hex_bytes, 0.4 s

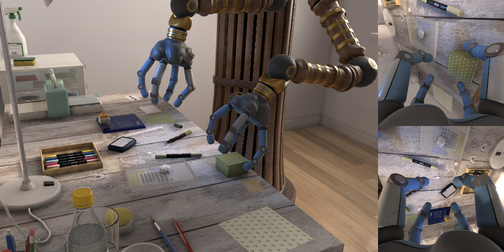R -81 328 1121, -24 96 -13, -93 -19 31, 85, tips 0 -52 179, 52 0 179, 0 52 179, -52 0 179. L 107 439 992, -58 76 -30, 16 47 87, 104, tips 0 82 179, 42 1 179, -1 -42 179, -83 0 179. Camera 519, 0 35 94, 100 -1 0

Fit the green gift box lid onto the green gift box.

80080080080080080091280080080080080080080080080080080080082A72458980080080045A8007ED7FE8DC7F980180B7258018098027FC
